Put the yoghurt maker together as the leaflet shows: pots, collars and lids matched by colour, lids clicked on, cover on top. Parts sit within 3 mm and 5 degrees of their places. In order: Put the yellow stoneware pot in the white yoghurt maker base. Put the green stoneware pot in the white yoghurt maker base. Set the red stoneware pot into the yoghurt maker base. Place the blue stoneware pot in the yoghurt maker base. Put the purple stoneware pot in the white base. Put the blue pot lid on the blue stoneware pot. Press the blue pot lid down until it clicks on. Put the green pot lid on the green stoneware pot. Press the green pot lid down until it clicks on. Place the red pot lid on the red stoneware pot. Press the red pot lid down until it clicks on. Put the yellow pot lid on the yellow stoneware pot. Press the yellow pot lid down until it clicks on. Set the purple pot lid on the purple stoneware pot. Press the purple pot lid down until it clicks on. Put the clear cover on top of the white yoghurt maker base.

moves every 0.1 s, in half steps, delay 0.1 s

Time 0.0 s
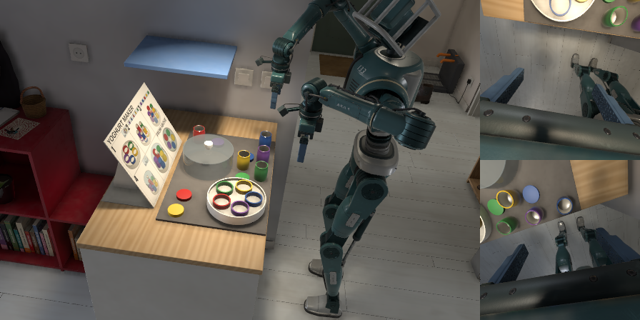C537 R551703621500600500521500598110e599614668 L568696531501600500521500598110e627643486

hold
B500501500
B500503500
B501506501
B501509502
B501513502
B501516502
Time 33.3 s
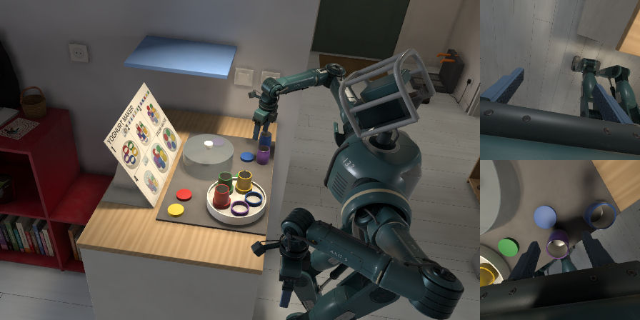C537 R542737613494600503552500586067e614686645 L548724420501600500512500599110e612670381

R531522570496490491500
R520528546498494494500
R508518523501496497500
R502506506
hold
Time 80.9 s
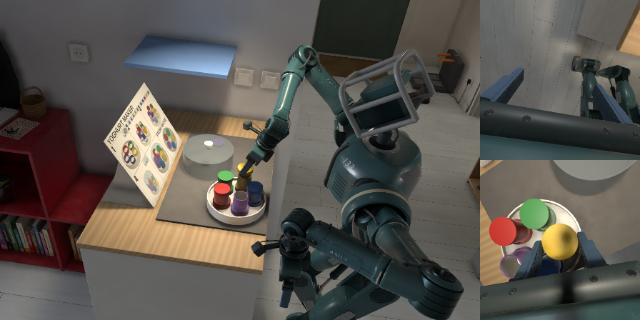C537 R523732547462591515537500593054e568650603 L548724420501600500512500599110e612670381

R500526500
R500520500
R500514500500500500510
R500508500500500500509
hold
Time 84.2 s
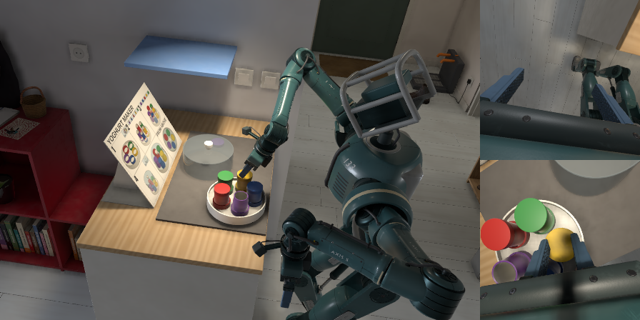C537 R522736547460590517537499593034e566652601 L549724420501600500512500599110e612671381

R485452543502496506537
R476456570504494509500e550492559
R469474592503492512500e555506571
R467482600504490514500e557532585
R467484600504490514500e554554587
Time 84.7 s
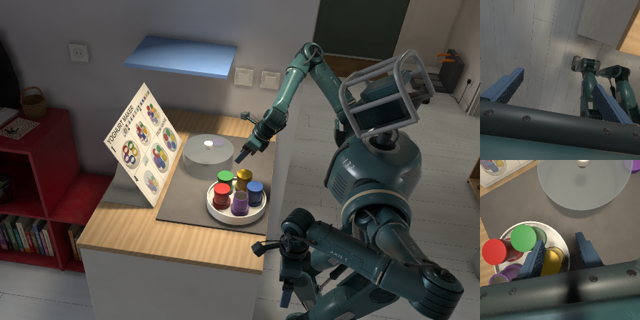C537 R517728562453587516533500594054e577651614 L548724420501600500512500599110e612670381

R465484601504492514500e556566583
R465482601504492514500e559560569
R467484600504490514500e561558558
R467484600504490514500e560558549
R467484600504492514500
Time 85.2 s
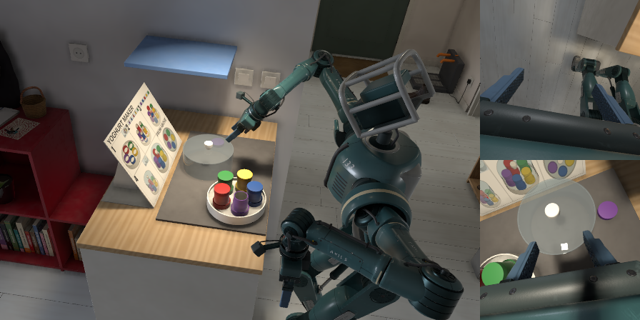C537 R508724590441580514523500597071e593668635 L548724420501600500512500599110e612670381

R467484600504492514500
R467486600503490515500
R467498597503490515500
R470530583503492512500
R477562565502494511500
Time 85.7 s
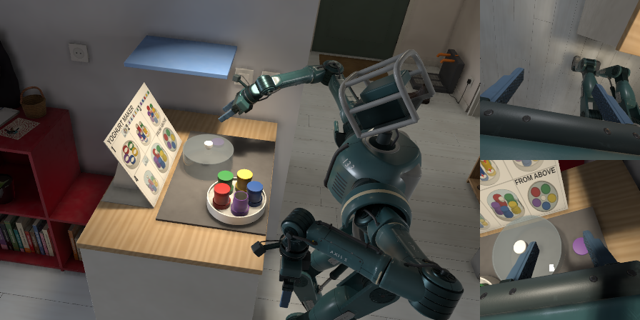C537 R499721618430571510515500599071e606680643 L548724420501600500512500599110e612671381

R486586538
R494596513
R499584503e492530503
R502558499
R502532499
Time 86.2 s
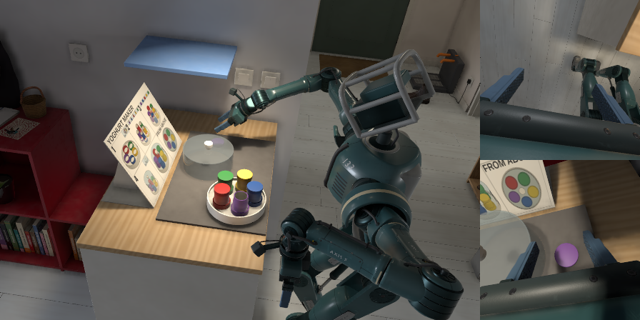C537 R496742627426567509511500599071e606688644 L548724420501600500512500599110e612670381

R499510498
hold
hold
R500518500
R502540499
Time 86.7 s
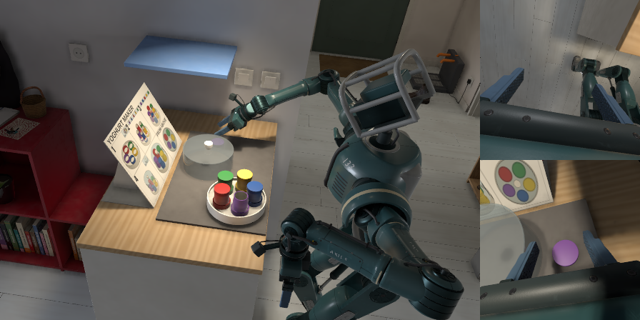C537 R496747627426567509512500599071e605690644 L548724420501600500512500599110e612670381

R503552501
R503552501
R503544501
R500534500
R500518500
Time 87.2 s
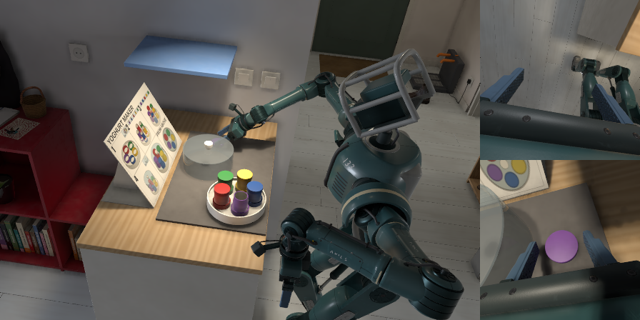C537 R497759627427567509512500599071e603693644 L548724420501600500512500599110e612670381

R500506500
hold
R500500500500500500471
hold
hold
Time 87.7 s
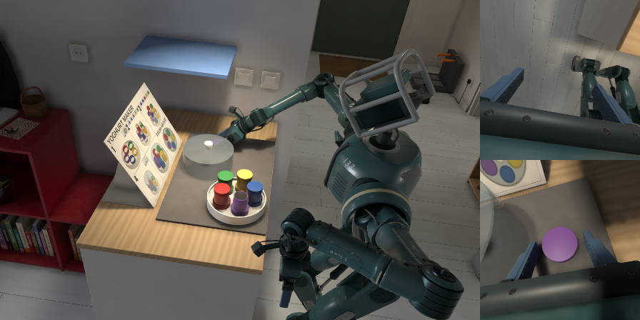C537 R497761627426567509512500599062e602693643 L548724420501600500512500599110e612670381

hold
hold
hold
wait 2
R500470500
R500438500
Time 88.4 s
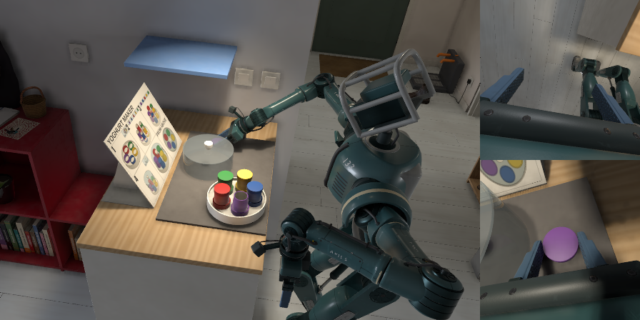C537 R497761627427567509512500599054e602693643 L548724420501600500512500599110e612670381

R502412496
R504400488500498500500e520472501
R508406464
R513422439500498500500
R520452416500496500500
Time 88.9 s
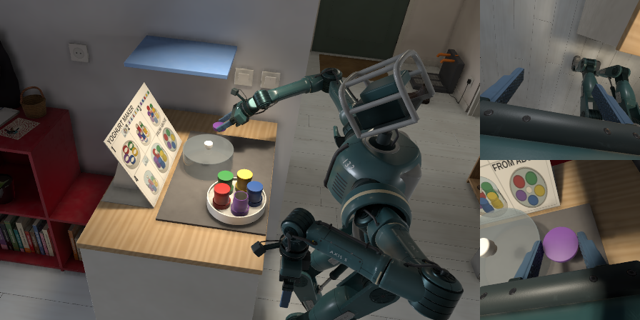C537 R498737622426567508511500599054e607688644 L548724420501600500512500599110e612671381

R522476400500494500500
R523490395
R522496393500496500500
R522498393500494500500e447478480
R522496393500494500500e442472476
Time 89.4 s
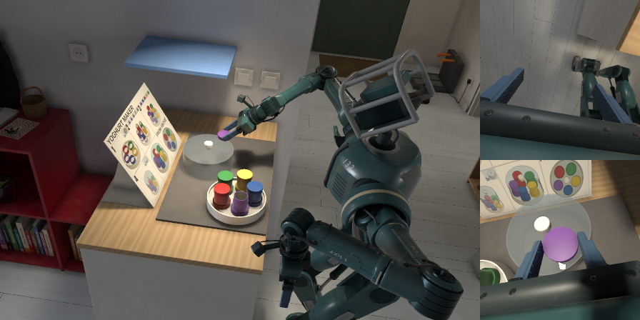C537 R504731594426567505507500600054e601684642 L548724420501600500512500599110e612671381

R523496392500494500500e434474468
R523498392500494500500e430474462
R524498394499496498500
R523494395499496498500
R522496393500494500500
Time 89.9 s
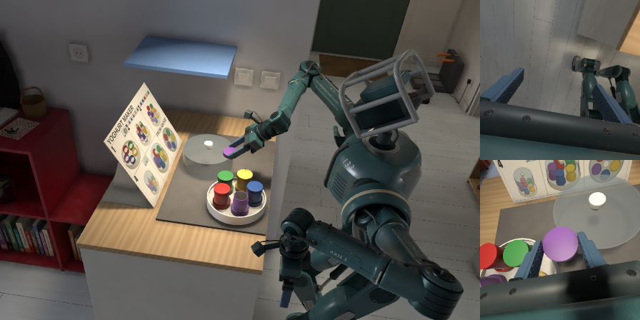C537 R510730564426567502502500600054e582677632 L548724420501600500512500599110e612671381

R522496393500494500500
R524496394500494500500
R524496394500494500500
R523496395498494501500e442482402
R520498399
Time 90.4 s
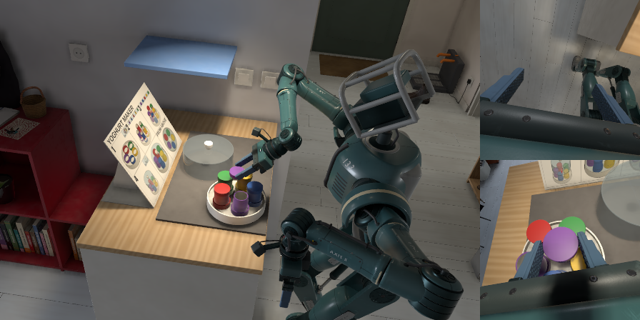C537 R517728531426567497496500600054e558670605 L548724420501600500512500599110e612670381

R516496418500496500500
R514498444
R508498471
hold
hold
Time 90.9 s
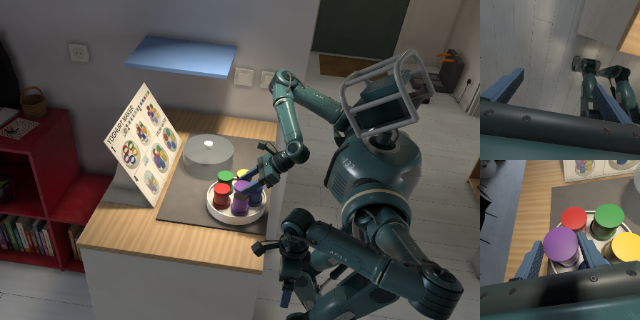C537 R520728518426567496495500600054e552669591 L548724420501600500512500599110e612670381

hold
hold
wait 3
R498508501
R497518502
R498528501
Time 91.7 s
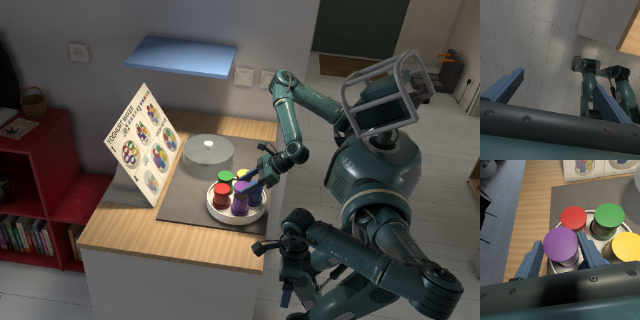C537 R520729518426567496495500600054e552670592 L548724420501600500512500599110e612670381

R500534500
R500532500
R500528500
R500522500
R500516500500500500510
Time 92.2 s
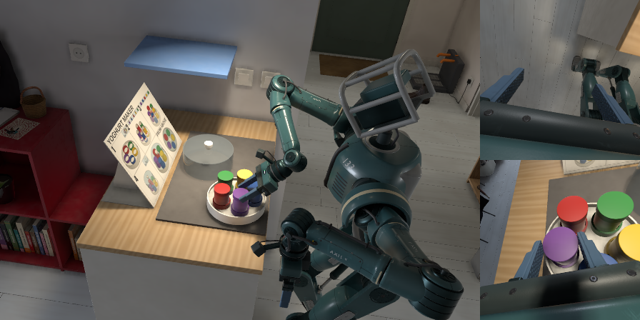C537 R520737518426567496495500600054e550674591 L548724420501600500512500599110e612670381

R500506500500500500508
hold
R500500500
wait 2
R500500500500500500480
R498500501
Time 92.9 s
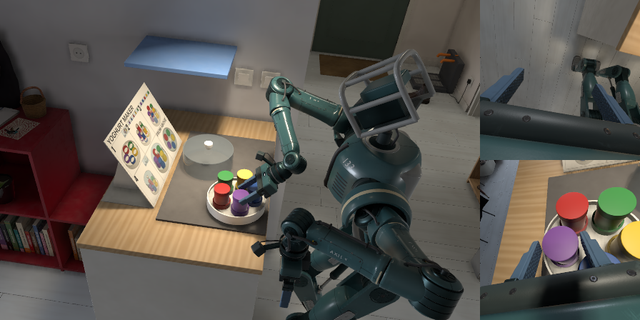C537 R520739518426567496495500600056e550675590 L548724420501600500512500599110e612670381

R496500500
R496502500
R497502499
R500502496
R502502496
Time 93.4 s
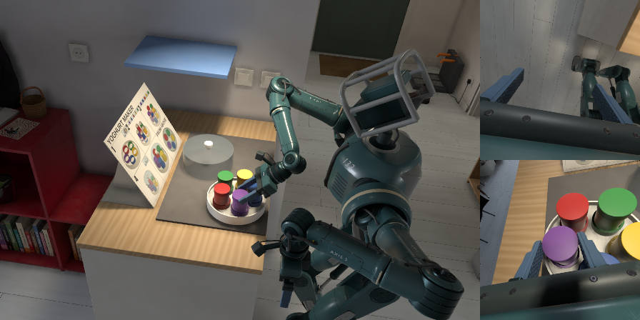C537 R519739518426567496495500600055e550675590 L548724420501600500512500599110e612670381

R506502498
R504502502
R503502505
R499502506
R496502505
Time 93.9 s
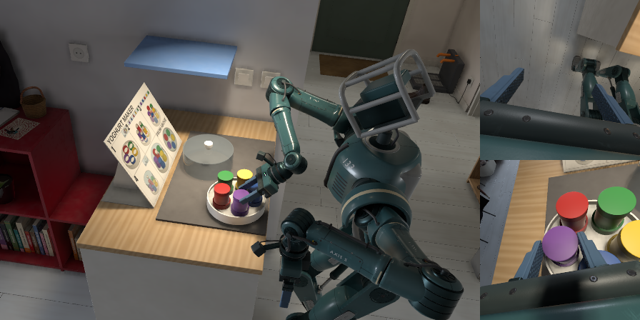C537 R520739518425566496494500600055e550676590 L548724420501600500512500599110e612670381

R494502502
R493502500
R497502499
R502500499500500500510
R502500499500500500508
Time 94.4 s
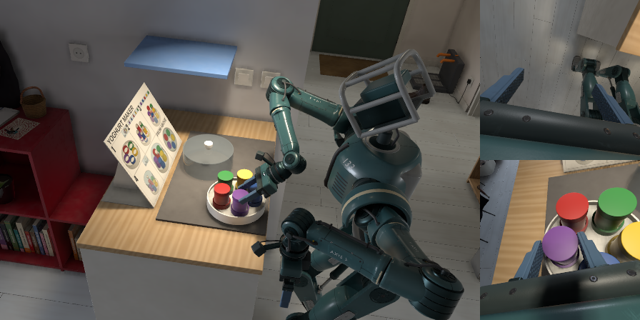C537 R519739518426567496494500600055e550676590 L548724420501600500512500599110e612670381

R500500500
hold
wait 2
R500500500500500500480
hold
hold
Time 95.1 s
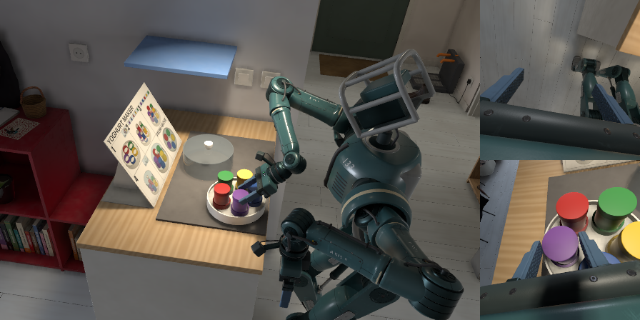C537 R519739518426567496494500600055e550676590 L548724420501600500512500599110e612670381

hold
R498500501
R496502500
R494502499
R498502497
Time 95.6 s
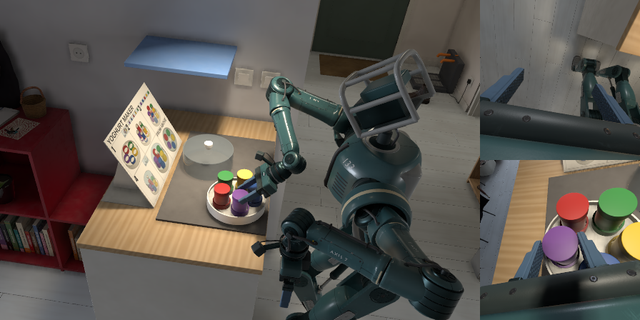C537 R519739518426567496494500600055e550676590 L549724420501600500512500599110e612670381

R502502496
R505502497
R504502500
R505502504
R502502506
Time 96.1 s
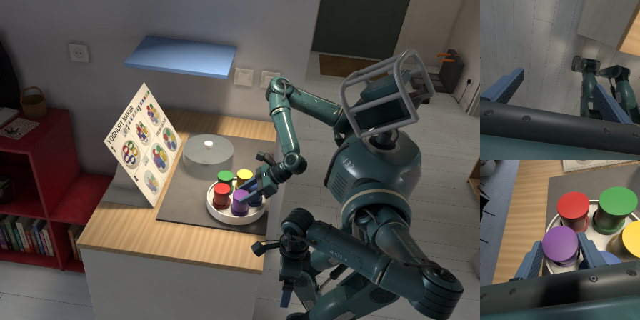C537 R520739518426567496495500600055e550676590 L548724420501600500512500599110e612670381

R497502507
R495502503
R493502500
R494502499
R500500500
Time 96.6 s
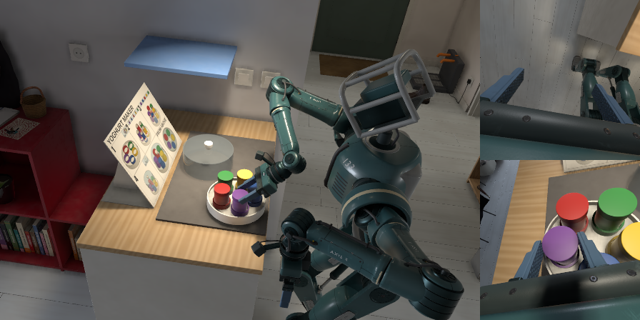C537 R519739518426567496494500600055e550676591 L548724420501600500512500599110e612670381

R502500499500500500510
R500500500500500500508
R500500500
hold
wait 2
R500484500
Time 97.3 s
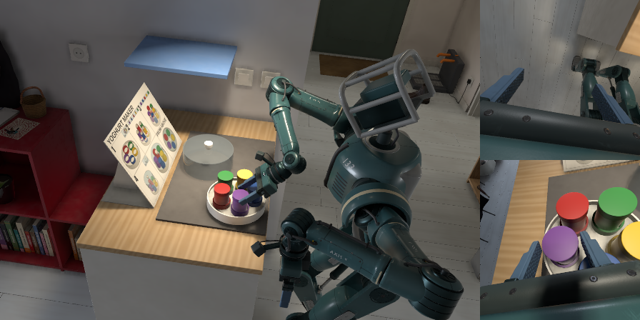C537 R519739518426567496494500600063e550676590 L548724420501600500512500599110e612670381

R500470500
R500478500
R500492500
hold
hold
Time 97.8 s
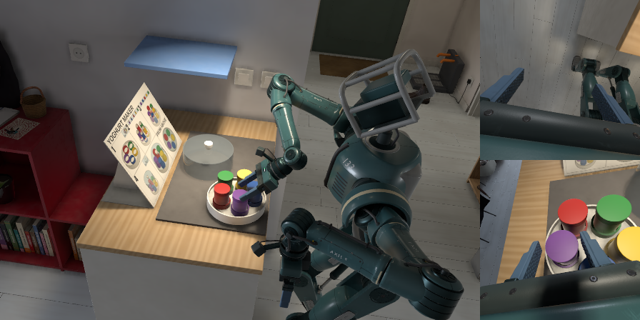C537 R519734518426567496494500600063e551673591 L548724420501600500512500599110e612670381

R502500499500500500471
hold
hold
hold
hold
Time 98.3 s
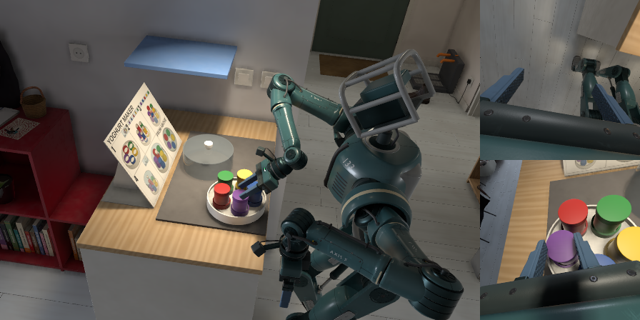C537 R519734518426567496494500600039e551673591 L548724420501600500512500599110e612670381

hold
R500502500
R500510500
R500520500
R498528501
R501538502
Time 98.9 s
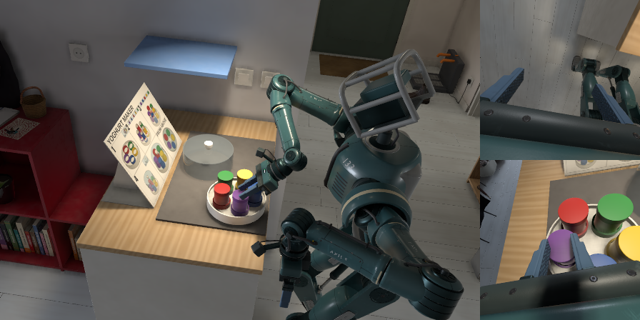C537 R519736518425566496494500600034e550674591 L548724420501600500512500599110e612670381

R502538503
R502540503
hold
hold
R502552503
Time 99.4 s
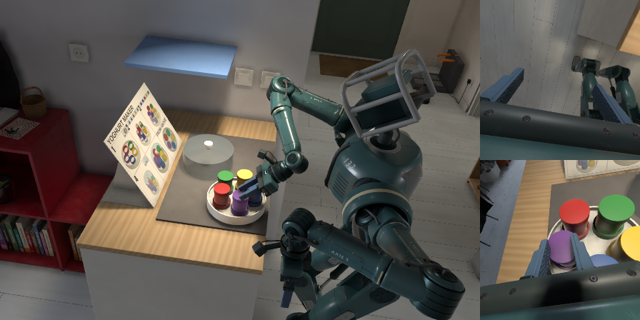C537 R519736518423563496494500600034e550675590 L549724420501600500512500599110e612670381

R501564502
R496502500500500500500 L496502500
R494504502
hold
hold
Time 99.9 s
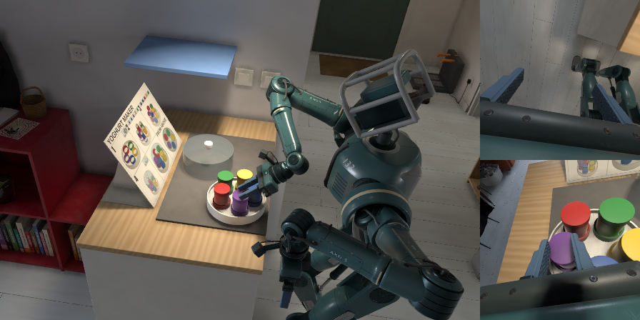C537 R518736517421561496494500600034e550675589 L548724420501600500512500599110e612671381

R503504501499500498500
hold
R497492509500500496500
R492470524500500488524
R480464551500502481500
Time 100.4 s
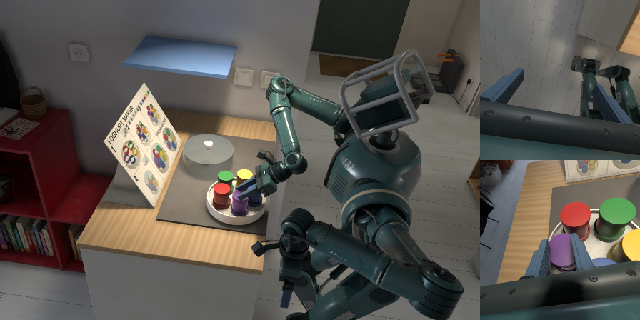C537 R518735518422562496494500600034e550674590 L548724420501600500512500599110e612670381

R469482577502502473500
R462498593502502466500
R460502597501504464500
R460502597502504466500
R461500594502502466500
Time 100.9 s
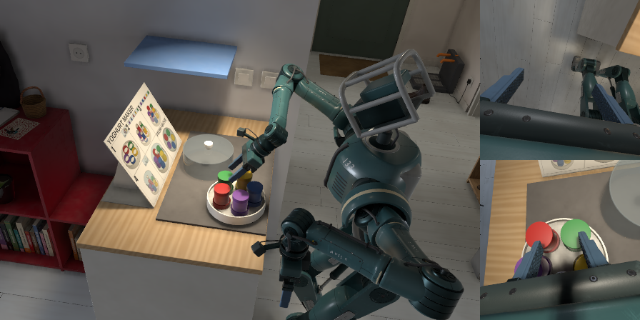C537 R509731539441581498497501600058e561672611 L548724420501600500512500599110e612670381

R462500593502502466500
R462500596502504466500
R462500596502504466500
R464500595501502464500
R464500595501502464500
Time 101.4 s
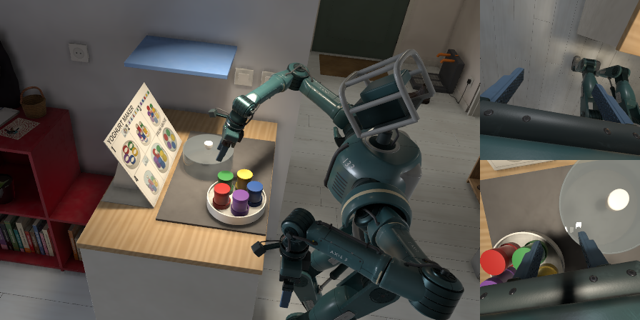C537 R499731566471596500501501600058e567675620 L548724420501600500512500599110e612670381

R461498594500504467500
R467506578502502473500
R477516557501502480500
R487518532501502490500
R496508512
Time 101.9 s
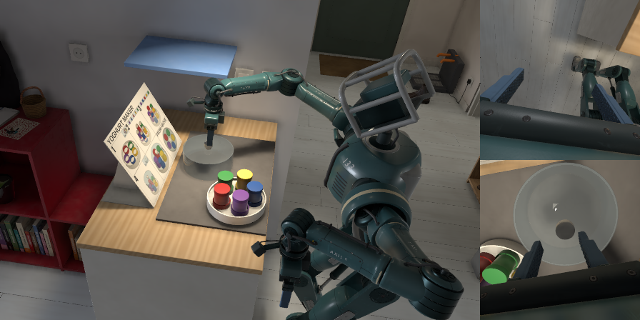C537 R490732588499600499503501600058e561678614 L548724420501600500512500599110e612670381

R499502503502500499500
hold
hold
R498504501
R497520499501500502500
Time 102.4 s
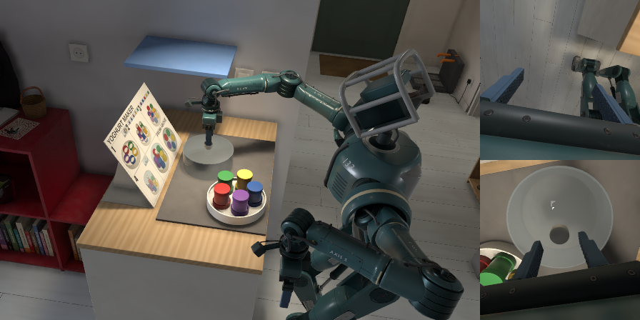C537 R490734590501600500503500600058e561679613 L548724420501600500512500599110e612670381

R494536499
R496540500501500502500
R498532501
R500518500
hold
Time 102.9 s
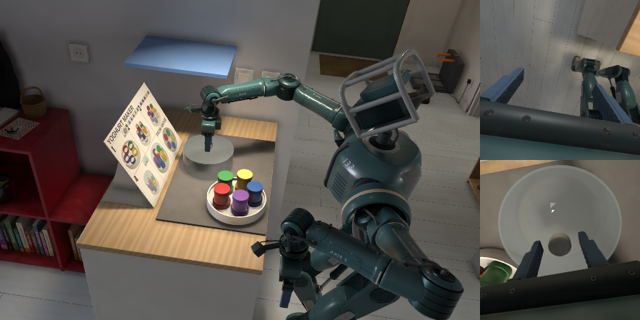C537 R489741590500600500503500600058e560683614 L548724420501600500512500599110e612670381

hold
R500498500500500500463
hold
hold
hold
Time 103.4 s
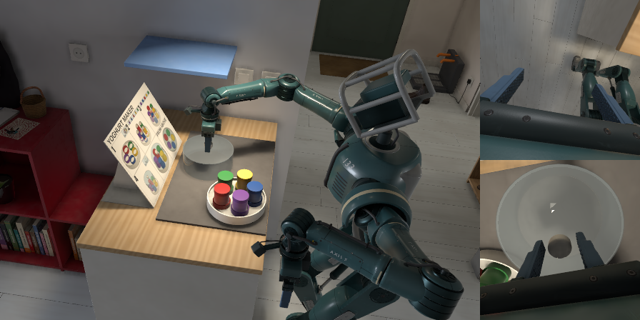C537 R489742590500600501503499600046e560683614 L548724420501600500512500599110e612670381

hold
hold
hold
hold
R502468499e503478498
R502434496
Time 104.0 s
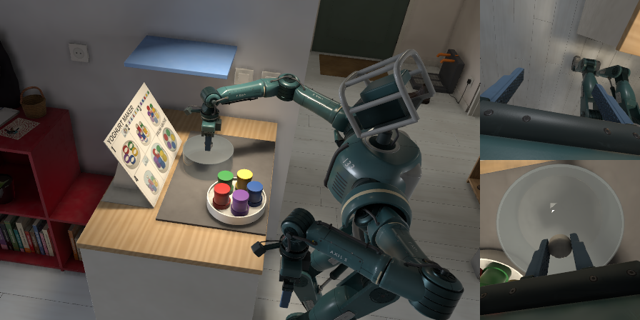C537 R489742590500600500503500600033e560683614 L548724420501600500512500599110e612670381

R506406487
R513398475
R522400460500502500500
R531414444
R538436426500504500500
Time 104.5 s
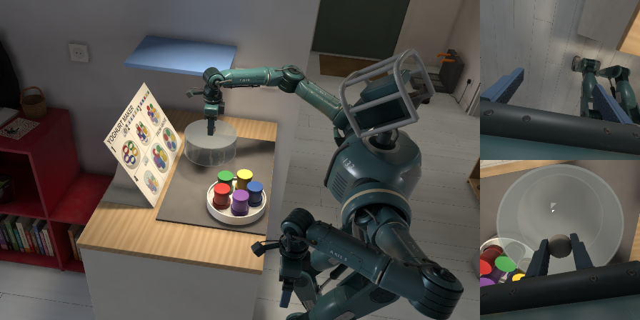C537 R491719584500600500504500600033e561672611 L548724420501600500512500599110e612670381

R545456414
R549476409500504500500e502474484
R551490405e497478481
R550500404499504498500e494482475
R549502402499504498500
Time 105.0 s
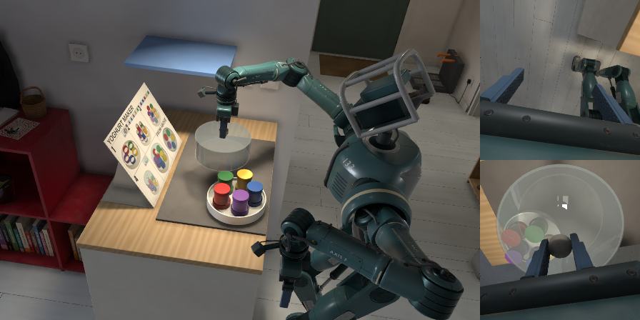C537 R503708561499600501507499600033e562664607 L548724420501600500512500599110e612670381

R550502404500504500500
R549504406500504500500
R537514428
R525522453499502498500
R514516477
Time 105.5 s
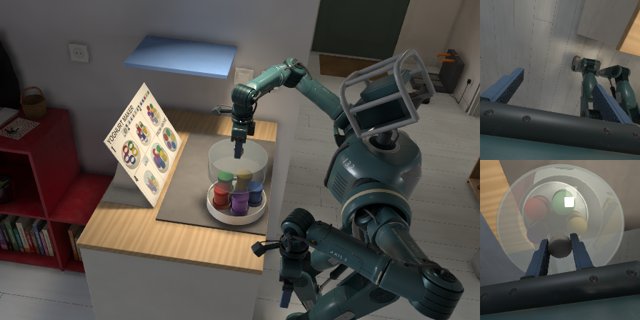C537 R516710536500600501511499599033e558661597 L548724420501600500512500599110e612670381

hold
hold
hold
R494514499
R493534500498500501500
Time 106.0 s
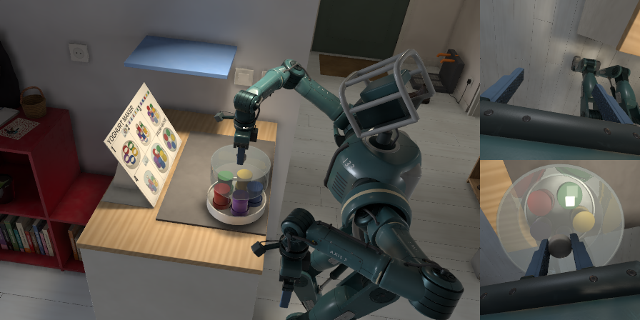C537 R518712533500600500512500599033e557661596 L548724420501600500512500599110e612670381

R496554500
R498564501e492522505
R498556501e494516502
R500538500
R500518500
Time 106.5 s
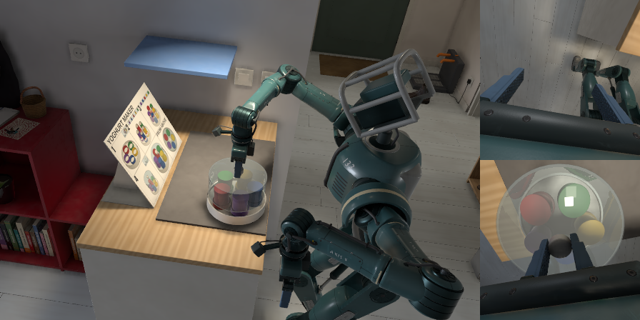C537 R517728533500600500512500599033e555668597 L548724420501600500512500599110e612670381

hold
hold
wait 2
R503500501
R503504501
R501510502
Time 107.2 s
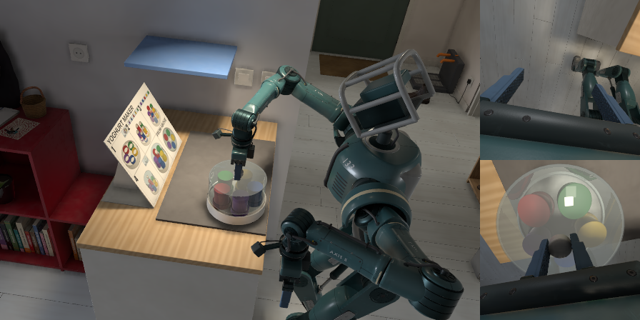C537 R517729533500600500512500599033e555668598 L548724420501600500512500599110e612670381

R500512500
R500514500
R500514500
R500512500
R500510500500500500517
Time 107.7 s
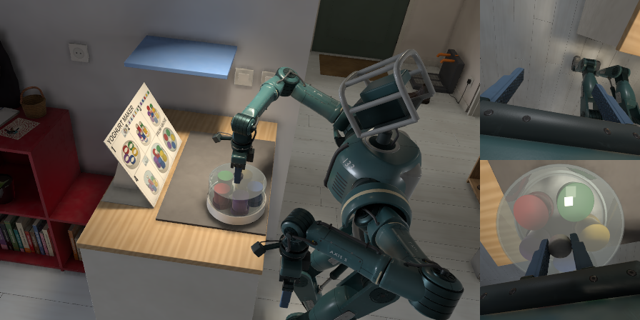C537 R517733533500600500512500599033e555670598 L548724420501600500512500599110e612670381

R502506499
hold
hold
hold
hold
R500478500
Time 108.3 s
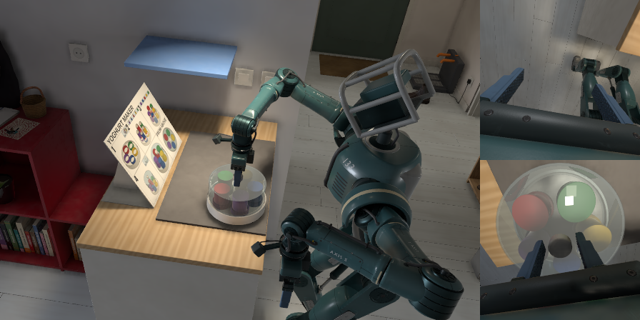C537 R517734533500600500512500599050e554670598 L548724420501600500512500599110e612670381

R502454503
R506436517
R513434535500500500530
R521452558
R529476574e543488563
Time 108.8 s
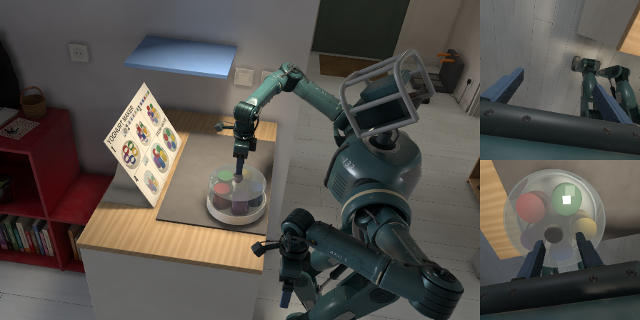C537 R518721537500600500512500599050e558665601 L548724420501600500512500599110e612670381

R531486582
R529488579
R523490561
R515494542
R507498522
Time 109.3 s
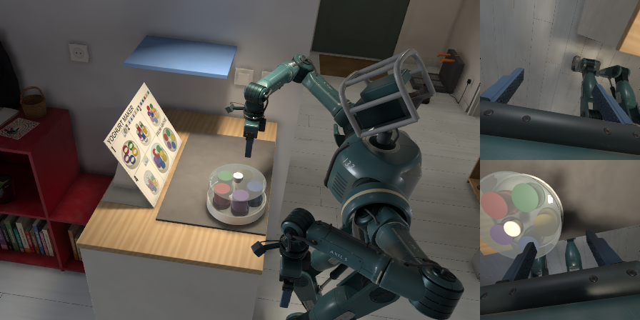C537 R527716558500600499512501599080e571666620 L548724420501600500512500599110e612670381

hold
hold
hold
hold
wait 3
R500500500501500502500
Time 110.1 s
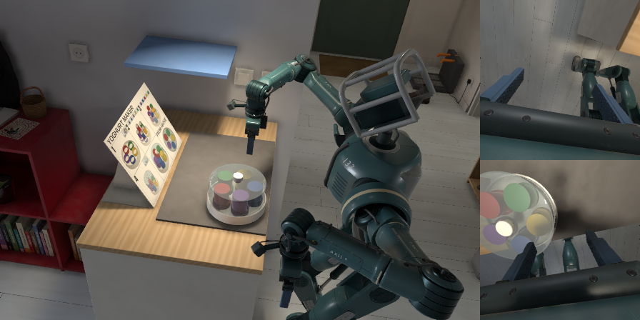C537 R527716559500600500512500599080e572666620 L548724420501600500512500599110e612670381

hold
hold
hold
hold
hold
